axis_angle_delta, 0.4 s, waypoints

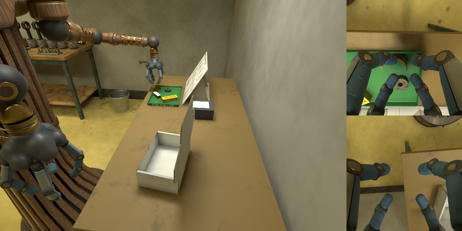R 438 -333 228, 0 0 -100, 71 70 0, 80, tips 0 -50 179, 49 0 178, 0 50 179, -49 0 179. L 411 723 84, 0 0 -100, -77 64 0, 42, tips 0 30 179, 32 0 179, 0 -31 179, -30 0 179. Base. Camera 831 -591 659, -18 82 -55, 98 21 -1

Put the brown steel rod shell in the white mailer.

right position: 0.0 0.0 0.0; gripper: 7.9; thumb: 0.0 0.0 0.0; index: 0.0 0.0 0.0; middle: 0.0 0.0 0.0; ring: 0.0 0.0 0.0
left position: 0.0 0.2 -1.3; rotation: -0.09 0.11 0.99 0.5; gripper: 2.6; thumb: 0.0 -0.5 -0.2; index: -0.6 0.0 -0.3; middle: 0.0 0.7 -0.3; ring: 0.7 0.0 -0.3
base: 0.0 0.0 0.0
